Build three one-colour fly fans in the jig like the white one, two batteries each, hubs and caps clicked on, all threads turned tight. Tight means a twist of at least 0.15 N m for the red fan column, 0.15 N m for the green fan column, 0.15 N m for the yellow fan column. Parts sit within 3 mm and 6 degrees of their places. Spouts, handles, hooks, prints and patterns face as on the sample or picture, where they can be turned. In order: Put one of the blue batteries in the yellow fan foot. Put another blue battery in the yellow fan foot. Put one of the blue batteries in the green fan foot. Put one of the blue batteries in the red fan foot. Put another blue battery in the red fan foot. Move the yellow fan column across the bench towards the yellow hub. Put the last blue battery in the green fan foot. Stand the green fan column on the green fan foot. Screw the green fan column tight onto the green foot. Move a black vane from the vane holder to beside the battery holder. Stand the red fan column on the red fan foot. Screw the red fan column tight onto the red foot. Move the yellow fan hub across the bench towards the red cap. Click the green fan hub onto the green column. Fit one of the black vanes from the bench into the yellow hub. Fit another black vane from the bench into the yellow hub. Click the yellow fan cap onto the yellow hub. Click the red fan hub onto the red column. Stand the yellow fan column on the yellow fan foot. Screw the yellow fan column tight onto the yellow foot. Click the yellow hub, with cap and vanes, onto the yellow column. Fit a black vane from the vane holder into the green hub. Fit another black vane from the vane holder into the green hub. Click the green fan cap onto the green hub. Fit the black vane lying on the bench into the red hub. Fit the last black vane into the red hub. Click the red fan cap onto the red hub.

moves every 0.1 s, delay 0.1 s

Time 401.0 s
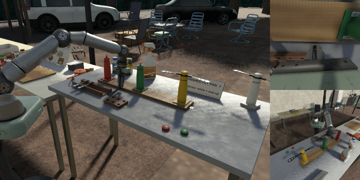C524 R474632562493599488585500448010e397550538

R502468503515501489500
R503470503515501489500
R505472502515501488500
R505473499515501488500
R508478495515501489500
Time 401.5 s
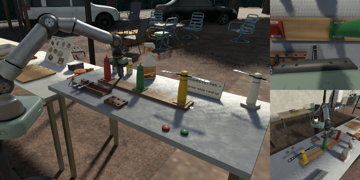C524 R476615564513598515584497446010e387530528

R511484490515501489500
R513491485516501489500
R514494480516500489500
R516496477516500489500
R516497477516501489500
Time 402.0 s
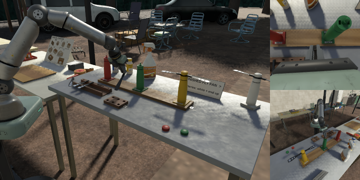C524 R482607557533585542582496443010e384519511

R516497477515501489500
R515497477515500489500e512500465
R516496476516500489500e513503469
R516496476516500488500
R516496476516500488500
